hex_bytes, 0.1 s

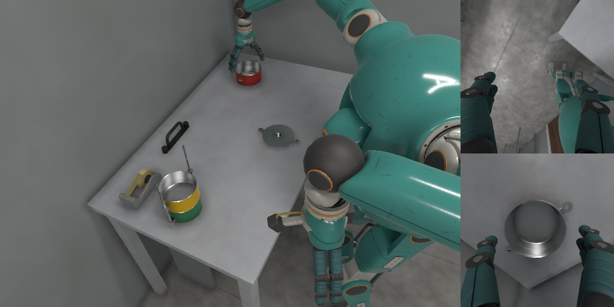R -9 818 1311, -1 100 -1, -90 -1 -45, 126, tips 0 -75 146, 12 74 147, -12 74 147. L 95 563 285, 0 100 0, -4 0 100, 126, tips 0 75 145, 12 -74 147, -12 -74 147. Base. Camera 903, -7 72 69, 100 10 0

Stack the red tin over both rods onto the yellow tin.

8087EE8768197FE7FF000800800800800800800800800800800800800800800800000800800800800800800800800800800800800
